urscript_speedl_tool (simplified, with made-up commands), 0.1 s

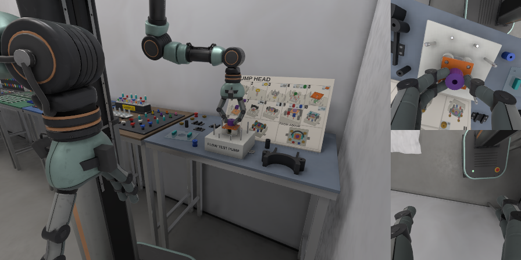R -146 237 236, 0 100 0, 30 0 95, 126, tips 0 -75 146, 12 74 147, -12 74 147. L 137 253 779, 0 100 0, -96 0 29, 20, tips 0 19 145, 12 -18 145, -12 -19 146. Base. Camera 374, -1 35 94, 100 2 0

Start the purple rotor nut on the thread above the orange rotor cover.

right: speedl(in_tool([0.000, 0.000, 0.000, 0.00, 0.00, 0.00]), a=5)
right: rq_move(0)
right: set_thumb([0.000, 0.000, 0.000])
right: set_index([0.000, 0.000, 0.000])
right: set_middle([0.000, 0.000, 0.000])
left: speedl(in_tool([-0.002, 0.003, 0.001, 0.01, 0.00, 2.00]), a=5)
left: rq_move(245)
left: set_thumb([0.000, 0.000, 0.000])
left: set_index([0.000, 0.000, 0.000])
left: set_middle([0.000, 0.000, 0.000])
set_base([0.000, 0.000, 0.00])
